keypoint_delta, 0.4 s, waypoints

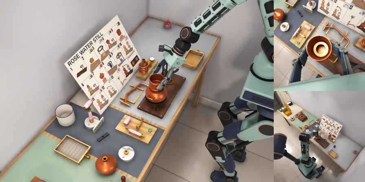R 88 979 973, -50 85 -18, -33 0 94, 75. Base. Camera 1167, -1 74 68, 100 1 0

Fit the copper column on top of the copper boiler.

R501508499496500510502500491 B500500500
